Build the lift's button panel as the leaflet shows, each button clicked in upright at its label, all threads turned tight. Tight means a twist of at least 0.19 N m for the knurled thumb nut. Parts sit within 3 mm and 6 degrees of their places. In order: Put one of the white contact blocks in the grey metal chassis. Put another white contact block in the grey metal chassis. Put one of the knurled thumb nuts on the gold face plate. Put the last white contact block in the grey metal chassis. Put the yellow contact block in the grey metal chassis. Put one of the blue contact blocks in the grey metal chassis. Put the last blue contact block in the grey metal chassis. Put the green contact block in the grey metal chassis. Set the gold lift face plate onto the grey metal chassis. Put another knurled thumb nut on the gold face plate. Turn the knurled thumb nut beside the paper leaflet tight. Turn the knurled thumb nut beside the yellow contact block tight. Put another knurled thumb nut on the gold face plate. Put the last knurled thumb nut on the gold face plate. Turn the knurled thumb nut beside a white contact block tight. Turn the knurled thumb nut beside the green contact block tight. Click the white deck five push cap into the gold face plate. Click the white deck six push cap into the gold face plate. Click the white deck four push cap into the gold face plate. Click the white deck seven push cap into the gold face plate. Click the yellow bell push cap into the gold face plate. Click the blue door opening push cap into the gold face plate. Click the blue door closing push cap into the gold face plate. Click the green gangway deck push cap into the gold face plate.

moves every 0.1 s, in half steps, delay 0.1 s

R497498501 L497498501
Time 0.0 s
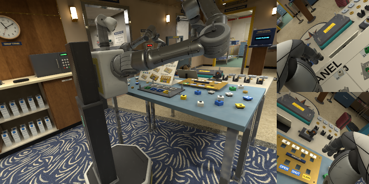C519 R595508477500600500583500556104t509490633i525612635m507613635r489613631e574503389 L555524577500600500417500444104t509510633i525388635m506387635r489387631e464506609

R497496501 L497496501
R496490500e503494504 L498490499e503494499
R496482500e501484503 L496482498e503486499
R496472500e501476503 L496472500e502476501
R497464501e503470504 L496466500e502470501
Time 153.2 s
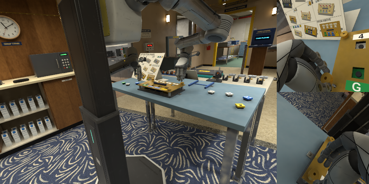C519 R575564487500600500433500426036t514525634i526577635m507577635r489544571e598490426 L496564514500600500487500401015t516466634i526432636m506437635r489453560e409541484

Lt502479493
Lt502479493
L498500499t502479493
Lt502479493
Lt502479493
Lt502479493
Lt502479493
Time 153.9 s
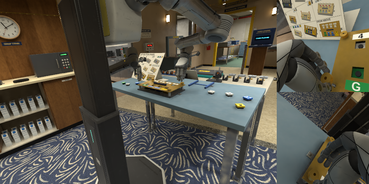C519 R575564487500600500433500426036t514525634i526577635m507577635r489544571e598490426 L496564514500600500487500401015t516466634i526432636m506437635r489453560e409541484

R498506499 L498506499t502479493e500500490
R500520497 L495518497t502479493m500506497e493498468
R498532496498498499500t501504500i500497500m500496500 L493524495t502479493e491498464
R498536496t501507500i500494500m500493500 L495520497t501479493
R498526499t502510500i500491500m500490500 L498514499t501479493
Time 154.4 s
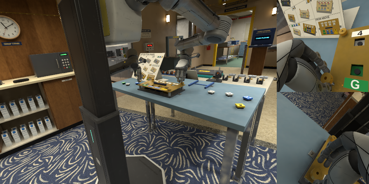C519 R575568486500600500434500425034t514526634i526576635m507576635r489544571e597492427 L496567513499600500487500401015t516466634i526432636m506436635r489453560e408541479

R500512500t502510500i500490500m500490500 L498510499t501479493
R498502499t500498500i500495500m500495500 L498508499t501479493
Rt500500499i500499500m500498499 L497506498t501479493
Rt501510497i499497498m500495497r500500499 L498504499t501479493
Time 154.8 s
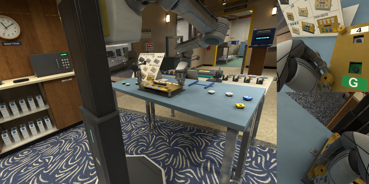C519 R575571486500600499434500425020t515531635i526567636m507567636r489544571e595494427 L496570513500600500487500401015t516466634i526432636m506437634r489453560e407540478

Rt502520495i499494498m500492497r500500497 L498502499t501479493
Rt503524493i498491497m500490496r500500497 Lt501479493i497514495
Rt502523493r500500497 Lt501479493
Rt502522493m499489495r500500497 Lt501479493
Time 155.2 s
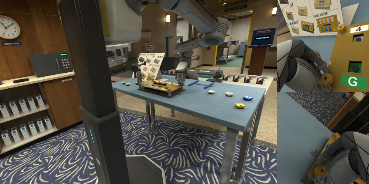C519 R575572486501600500434500425017t516533634i526566635m507567636r489544569e595494427 L495571513500600500487500401015t516466634i526432636m506437634r489453560e407540478

Rt502522493r500500497 Lt501479493
Rt502522493i499491497r500500497 Lt501479493
Rt502519494i499492497m500491496r500501497 L498496499t501479493
Rt501516495i499494498m500492497r500501497 Lt501479493
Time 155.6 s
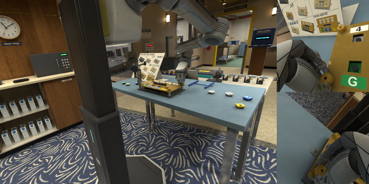C519 R575572486501600500434500425017t516533634i525566635m507567635r489544565e595494427 L495571513500600500487500401015t516466634i525432636m506437634r489453560e407540478

Rt501516495r500501497 Lt501479493
Rt501516495r500501498 Lt501479493
Rt501516495 Lt501479493
R497498498500504500500t501519494i499493498m499491496r500501499 Lt501476491i498517494m500508497
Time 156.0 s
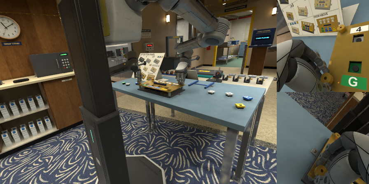C519 R575572486501600500434500425018t516533634i525566635m507567635r489545561e595494427 L495570513500600500487500401015t516466634i525432636m506436634r489453560e407540478

R497498498500528500500t502523492i499491497m499489495 L498502499t502470488i498519493m500510496
R495500497500556500500t502525491i499490497m499488495 L498506499500504500500t502469487i497520492m500511495
R496500495502588501500t503528489i498489496m500487494 L498504499501526498500t502469487
R495500497502612501500t503531488i498488496m500486494e516520406 L498500499501556498500t502468487
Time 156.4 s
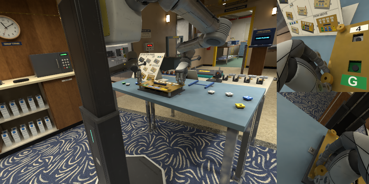C519 R575572486501600499421500439017t516533634i526565635m506566635r489546560e596495424 L495571513500600500486500401014t516466634i526433635m506437635r489453560e406540478

R497498498502624501500t503533487m499485494 L499502502500588500500t502468487i497519493e416456624
R497498498500626500500t503533487m499485493 L499502502500612500500t502469487
R497500498502628501500t503533486 L499500502500624500500t502469487e422404695
R497500498503628500500t503533487 L500500500498626499500t502468487
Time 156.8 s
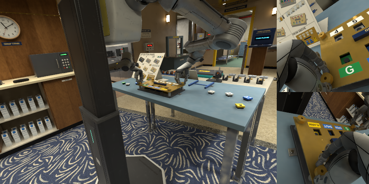C519 R575572486501600499401501516016t516533634i526564635m506566635r489546560e598499403 L496571514500600501435501424014t516466634i526433635m506437634r489453560e392532500

R497500498503628500500t503533487e449560382 L500502500497628500500t502469487
R496500499503626500500t503532487 L500500500497618500500t502469487
R496498499504626501500t503532487e380612424 L497500500497576500500t502469487
R496498499504626498500t503533487 L496500499498530499500t502469487
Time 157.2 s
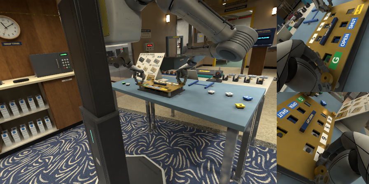C519 R575572486500600498461502592016t516533634i526564635m507566635r489546560e583516376 L496571514500600502400500508014t516465634i526432636m506437635r489453560e390504545

R496498499504626498500t503533487 L496500499498506499500t502469487i497520492
R497498500502628497500t503532487 Lt502469487
R497498500501628496500t503532487 Lt502470487
R498498499500628497500t502525491i498491497m499488495e337566587 Lt501470487
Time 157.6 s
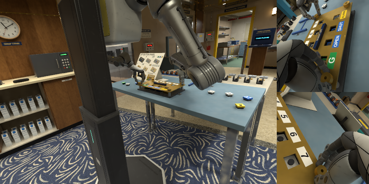C519 R575572486499600500546501589016t516534634i526565635m507567635r489546560e548538380 L496571514501600501401501514014t516465634i527432636m506437635r489453560e390502546

R498498499500628497500t501509498i499497499m500496499e409532593 Lt501470488
R498498499500622497500t500499500i500501500m501500500e474508592 Lt501471488i495521492
R498498499498592496500m500500499e489500578 Lt501471488
R498498499500560497500 Lt501471488
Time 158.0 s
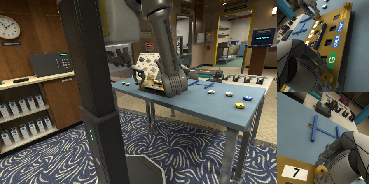C519 R575572486499600500595501532018t516533634i526566635m507568636r489546560e536542393 L496571514501600500401501514014t516464634i526432636m506436635r489453560e390502546

R500498497498530499500t500499500i500501500m499500500 Lt501471488
R498498496t500497500i500503500m500502500 Lt501471488
Rt499494500i500508500m500506500r500499503 Lt501471488
Rt499496500i499508500m500506499r500498506 Lt501471488
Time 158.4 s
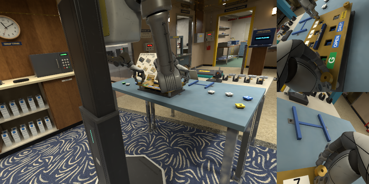C519 R575572486500600500600500504022t515531634i527568635m507570636r489546560e533543401 L496571514501600500401501514014t516464634i525431636m506436635r489453560e390502546

Ri499505500m500503500r500498508 Lt501471488
Ri499501500r500499506 Lt501471488
R501498498i500499500m500499500r500499504 Lt501471488
R503498500r500500503 Lt501471488
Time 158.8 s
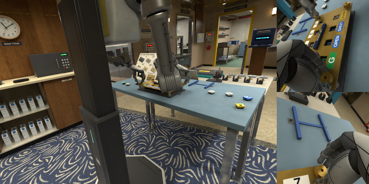C519 R574572486500600500600500504032t515527634i526575635m507575635r489544568e533543401 L496571514501600500401501514014t516464634i525431636m506436635r489453560e390502546

Rr500500502 Lt501471488
Lt501471488
R500498497 Lt501471488
Lt500471488
Lt500471488e499508492
Lt500471488e489526467
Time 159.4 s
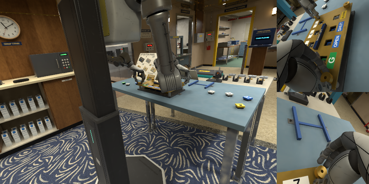C519 R575572486500600500600500504031t515527634i526574635m507575635r489543571e533543401 L496571514501600500401501514014t516464634i525431636m506436635r489453560e389503545

Lt500471488m500511495e481540447
Lt500471488e480548434
Lt500471488e482550428
Lt500471488e491538444
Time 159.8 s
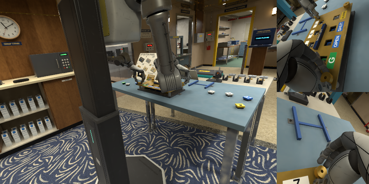C519 R575572486500600500600500504031t515527634i526574635m507575635r489543571e533543401 L496571514501600500401501514014t516464634i525431636m507436635r489453560e386509537

Lt500471488
Lt500471488
Lt500471488
Lt500471488
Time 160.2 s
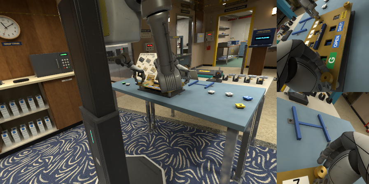C519 R575572486500600500600500504031t515527634i526574635m507575635r489543571e533543401 L496571514501600500401501514014t516464634i525431636m507436635r489453560e385513530

R500498497500496500500 L498500496502504501500t500471488
R498498496500476500500 L501502496502544501500t500471488
R496500495500448500500e544494445 L501502496502592501500t500471488
R498500496500416500500 L500502497499618502500t500471488e614370682
R502500497502390501500 L500502500499624504500t500470488
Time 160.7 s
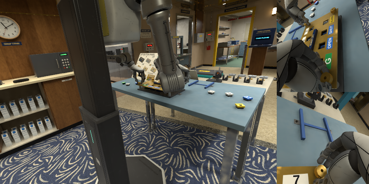C519 R574571486501600499598500521031t515527634i526574635m507575635r489543571e537542396 L496571514502600502410501544015t516465634i525432636m507436635r489453560e391504545

R502498494500376503500e636440398 L498500499500624503500t500471488e652406611
R500496493500372503500 L498500499500626503500t499471488
R499496494500374503500 L497500498499626504500t499471488
R498496499502374504500 L496500499499628504500t499476491i498517494m499508497
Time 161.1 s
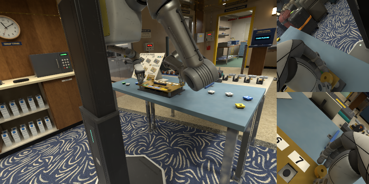C519 R575572486501600498551501586031t515527634i526574635m507575635r489543571e562531378 L497571513502600501475499597015t516465634i525432636m507436635r489453560e419485569

R498496499502374504500 L496500499500628503500t499490497i500507498m500503499
R501496498501374506500 L496500499500624503500t500500499i500499500m501500500
R502496497499378504500 L497500500500594503500t500501500m501499500
R504496498498384503500e585378608 L496500502502560501500i499499500
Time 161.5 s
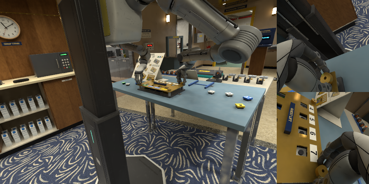C519 R574572486502600499465501594031t515527634i526574635m507575635r489544571e593504379 L497571513502600500560499580017t516467634i525431636m507436635r489453560e447484571

R500496500498382503500 L496500502502512501500i500499500m500499500
R496496502498378503500 L495500504502466501500t500502500i500498500m500498500
R495494504498374503500i500500501 L495500504502422501500t499506500i500494500m500493500r500501503
R493494503498374503500t500501500 L496500502501392498500i500495500m500491500r500501505
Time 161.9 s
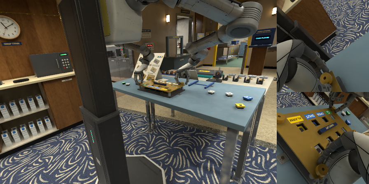C519 R576572486502600500407502536031t515527634i526574635m507574635r489544571e605487400 L496571513500600500572500570021t516468634i525429636m507433635r489453560e451484571

R494494501497372500500t501505500i500497500m500496500 L494500501500376497500i501498499r500501506
R496496499497374500500t501508500i500493500m500493500e469488623 L496498499500372497500t500501500i501501500m500498500r500501506
R497496500496398499500t502510500i500491500m500490500 L498498499500370497500m500501500r500502505
R497496500496432499500t500499500m500495500 L500496497500370497500i500501500r500502504
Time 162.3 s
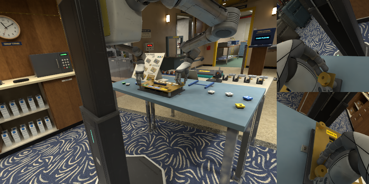C519 R575572486500600501413501451024t515531634i526571636m507571635r489544571e602485423 L496572514500600501500499600032t515473634i526425635m507424635r489455567e427484571

R500498497498482499500t500503499i500497499m500499499 L499496494498372496500e350562420
R501500496501532498500t502516495i498492497m500495497r500500498 L501496491499372494500
R500500493501576498500t503527491i497486495m499491496r500500497 L501496491501372496500
R499500494500606500500t504533486i497483493m499487494r500500497e524510419 L502494494501372496500e394640297
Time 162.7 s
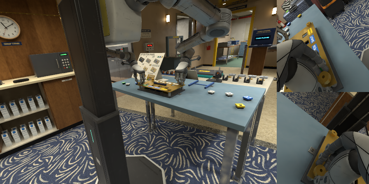C519 R575572487500600500423500436018t516533634i526568636m507566635r489544571e600485428 L496572514498600500422499563031t515473634i526426635m507426635r489457571e399496556

R499500494500622500500t504533487r500500497 L501496496502372497500
R499498494502626501500t504533486r500500497 L497498498504370498500
R499498494502624501500t503532486m500490495r500500497 L497496498504372498500
R499500494502624501500t503533486r500501497 L498496499504374498500
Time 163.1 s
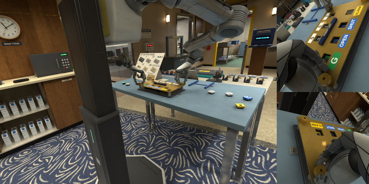C519 R575572487502600499400502509015t516534634i526567635m506564634r489544566e605486409 L496572513499600498402499480031t515473634i526426635m507426635r489457571e384523513

R496498495503620502500t503532487i497483494r500501497e480542383 L498498499504378501500t501497500i500504500m500504500e596564279
R493498495504616501500t503531487i497482494m499488495r500501497e450582384 L498500499504380501500t501493500i500507500m500507500e606544352
R492498497503618500500t503531487r500501497e416618394 L498498499503396500500t502491500i500510500m500510500e591530437
R490498500503622500500t503531487e382640418 L499496502503426500500t501491500i500505500m500505500e566520483
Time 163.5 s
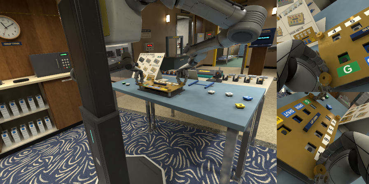C519 R575572486501600499441502581015t516535634i526568636m507565634r489545563e601495386 L496572513500600499451499413024t515470634i526430635m507429635r489457571e399537470

R492498501504626498500t503531487r500501499e354650447 L497498505503468500500t500499499i499501499m499503498
R493498503502628497500t503531486r500501499 L495498504503516500500t501488496i498505498m499508496r500500498
R493498503502628497500t503531486m500489495 L497500505503562500500t502476491i498511496m499513494r500500497e435484584
R495498504502628497500t503531487 L498498506500598500500t503472488i498515494m499516493r500500497
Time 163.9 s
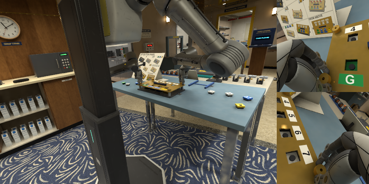C519 R575572486499600499523501597015t516535634i527567636m506565634r489546560e574523375 L496572513500600500475500403018t516466634i525432635m507431636r489457570e405539470

R498498503500628497500t501518495i498490497m500494498 L498498506500618500500t502472488r500500497e398440688
R498498503500628497500t500502500i500499500m499499500 L498496503500624497500t503470488i498515495m500516493r500500497
R498498503500612497500t500500499i500501500m499500500e391534609 L499496504500626497500t503470488i498514495r500500497
R496498502500580497500t500501499i500502500m500501500 L500496503498628499500t503470487r500499497
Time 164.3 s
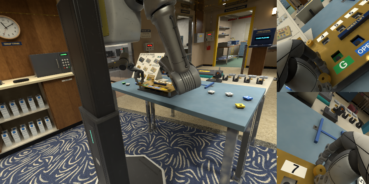C519 R575572486499600500590501543017t516533635i527567636m507565634r489546560e543541390 L496572513499600501415500447015t516465633i526435635m506432635r489457566e388529503

Rt500501500m500501500 L500496500497626500500t503470487r500499497
R500498497498486499500t500501500i500502500m500500499 L501496498497622500500t503470487r500499497
R499498494498444499500t500498500i500505500m500503499e549490444 L500496500497618500500t503470488r500499498e597358675
R500500493500414500500t499495499i500506500m500507499r500498505 L499496502496614499500t503470488i497512496e620370642
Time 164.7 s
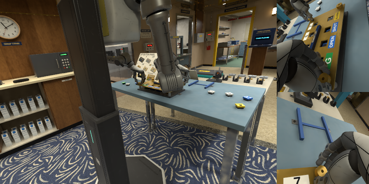C519 R575572487500600500599500515021t515531635i527569636m506568635r489546560e535542398 L496572513500600502405499533015t516466633i526436634m507433635r489455562e392503547

R499498494502396501500i499504500m500507500 L500496500497610500500t503470488r500499499
R501498496500384503500t500497500i499501500m500503501r500499506 L502496501497614500500t503470487r500499499
R500496497500378503500t500500501r500499506e652416424 L502496501499620502500t503470487i498513495e665426561
R500498497500374503500r500499506 L502496501498626503500t502470487
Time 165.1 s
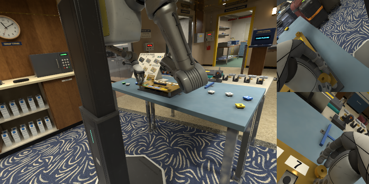C519 R575572486501600499567500574032t515526634i526575636m506575635r489544565e555536381 L496572513501600502458499591016t516466633i525435635m507432635r489454561e418480571

R501496496500372503500t500501500 L501496498499628504500t501477492i498511496m499512495
R500496497502374504500 L500494497500626503500t500492498i499503499m500504499
R501496496501376506500 L498494499500620503500t500500499i500499500m500499500
R502496497499380504500e620350590 L498496499500590503500t500500499i500499500
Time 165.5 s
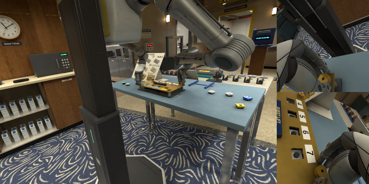C519 R574572486502600499484501599031t515527634i525574636m506574635r489543571e587511376 L496572513501600500544499590017t516466634i526435635m507432636r489454560e448475574

R505496496498384503500 L498496499500558503500i500499500m500499500
R500496500498382503500 L500498497502528501500t500499500i500499500m500499500
R497496500498376503500 Lt500501500i500497500m500497500
R494496501498374503500 L498498496500502500500t499505500i500494500m500494499r500501503
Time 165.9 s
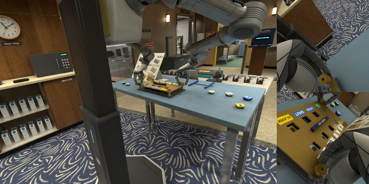C519 R576572486502600500416502554031t515527634i526574636m506574635r489543571e605487395 L496572514500600500580500560021t516468633i526433635m507430636r489454560e461475572

R494496501498374503500t500501500i500498500m500499500 Lt499506500m500496499r500502506
R494496501497374500500t501504500i500495500m500496500 Lt499504501r500503507
R496496502497374500500t501508500i500492500m500492500 Lt500501501r500501506
R496496502496400499500t502510500m500490500 Lm500501500r500500505
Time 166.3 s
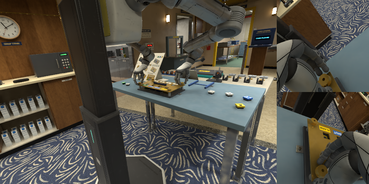C519 R575572486500600501409501459025t515530634i526571636m506572635r489543571e602485423 L496572513500600500581500559032t515474634i526427635m507425635r489457567e462475572

R496496502496434499500t501504500i500494500m501500500e478490565 Lt500499500r500500503
R498496499498466499500t500503499i499496499m500498499 L500498497
Rt501516495i498491497m500492496r500500498
Rt503527489i497486494m499486493r500500497
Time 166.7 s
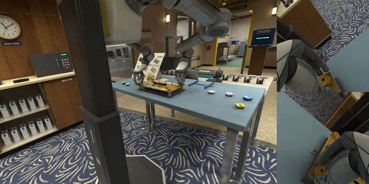C519 R575572486500600500433500426019t516533635i526567636m507569636r489543571e599484431 L496572514500600500581500559031t515473634i526427635m507426635r489457571e462475572

Rt502523492i498489496m499489495r500500497
Rt502521492r500500497
Rt502521492r500500497
R496496499t502521492r500500497
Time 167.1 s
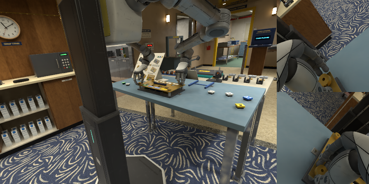C519 R575572486500600500434500425016t516534634i525566636m506568635r489543567e599484431 L496571514500600500580500559030t515473634i526427635m507426635r489457571e462475572

R496494499t502521493r500501497
Rt502524491i498487495m500488495r500501497
Rt502527489i498486494m500487494r500501497
Rt503530488i498484494m500485494
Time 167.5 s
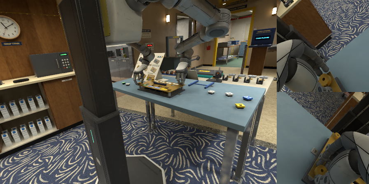C519 R575572486500600500434500425016t516534634i525566635m506568635r489544563e599484431 L496571513500600500580500559030t515473634i526427635m507426635r489457571e462475572

R496494499t503530487r500501498
R494494498500510500500t503530488 L498498499501490498500
R494494498500534500500t503530487r500502499 L500498500501464498500
R493496495500566500500t503530487 L500500500500434500500e442496513
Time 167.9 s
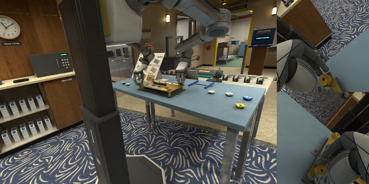C519 R575572486500600500432500427015t516534634i527565635m507567635r489545561e599484431 L496571514500600500579500561030t515473634i526427635m507426635r489457571e461475572

R493496495501596498500t503530487m499487494 L498500499498404499500
R493496495501616498500t503531487e525510403 L497498498498384499500
R495496497502626501500t503531487m500488494e523508389 L494498498500376497500
R494496498502626501500t503531487i496486495 L493498500500376497500i500499500
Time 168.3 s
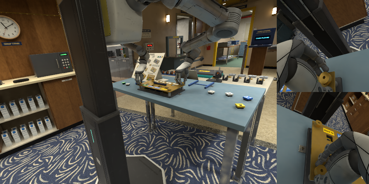C519 R575572486502600499402501479015t516534634i527565635m506565635r489547560e603486417 L496572514500600500529500596030t515473634i526427635m507426635r489457571e444475575

R494496498503624500500t503531487m500489495 L496500499500376497500
R494496498503622500500t503531487e489532384 L495500497500380497500
R494496498504616501500t503531487e462570384 L496498495498386496500e342594414
R493496500504614501500t503531487i497485494 L496498495499388494500
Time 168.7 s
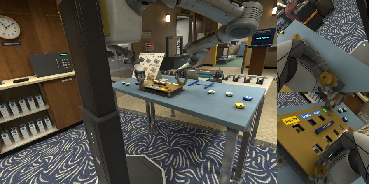C519 R575572486502600498421503561015t516534634i526565635m506565634r489547560e605489393 L496572514499600501446499584031t515473634i526426635m507426635r489457571e415481570

R493496500504616501500t503531487e399628411 L495500497501384496500
R494496501504622501500t503531487 L497500498502378497500
R494494501504626498500t503531487 L497500500504374498500
R496494502502628497500t502531487 L497500500504372498500
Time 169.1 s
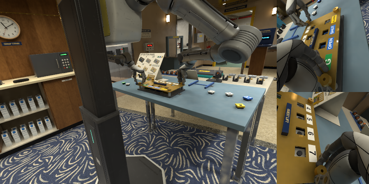C519 R575572486499600499490501600015t516534634i525565635m505566635r489547560e586512375 L496571513500600499402500519031t515473634i526426635m507426635r489457571e388506542

R496494502502628497500t502531487 L497500500503370500500
R498494503502628497500t501525491i498488496m500490496 L497500500503370500500t500499500i500501500e561608263
R499494502500628497500t500510497i499495498m500496498 L498500499503372502500t501495500i500504500m500504500
R499494502500624497500t500499500i499500500m500501500e376544615 L500500497503376502500t501492500i500508500m500508500e614558326
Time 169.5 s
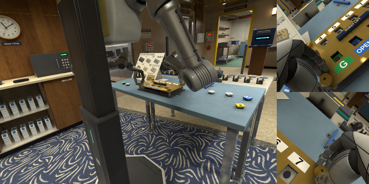C519 R575572486499600500571501570015t516534634i526565635m505566635r489547560e553536382 L496571513501600498424500435031t515473634i526426635m507426635r489457571e389532495

R497494500498598496500i500501500 L500500497503404502500t502490500i500510500m500510500e596534399
R497496500498560496500 L500498497503440502500t500498500i499501500m499500500e562518458
R496498499498508499500t500500499i500501500m500500499 L501500498502494501500t501487496i498504498m499502498r500500498
R495498497498460499500t500498500i499502500m500502500 L500500500502540501500t503474490i498509496m499508495r500500497e463492538
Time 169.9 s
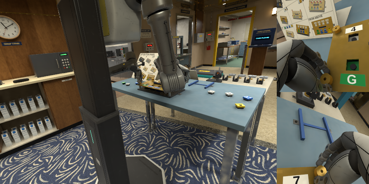C519 R575571487500600500599500510019t516532634i526567636m505568635r489547560e534542400 L496571513501600500481500402019t515468635i526433636m507434635r489457571e406540471

R496498495498416499500t499494500i499507500m500506500r500499503 L500498500502584501500t503469486i498513495m499512494r500500497
R500498497500390500500t499495500i500507499m501507500r500499505e610464397 L502498501503610500500t503470488m500509496r500500497e402452651
R500498500502376501500r500499506 L502498501501624498500t503470488i498515495m500511496r500500497
R500498500500374503500i500501500m501501500r500499506e655416414 L503496500500628500500t503470488i498516495r500500497
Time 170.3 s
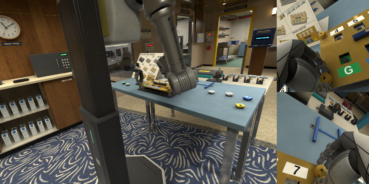C519 R574571486501600499576500564031t515527634i525574635m506575635r489546564e554536382 L496572513500600501429501429016t516465634i525432635m506435633r489457567e389531498

R501498498500374503500m501499500r500498505 L504496498500628500500t503470488r500499497
R502496497502374504500r500498504 L502498497498628499500t503469487i498515495r500499497
R503496495501376506500 L501498496497624500500t503469487r500499497
R503496495501378506500 L498496496497622500500t503469487i498514495r500499498
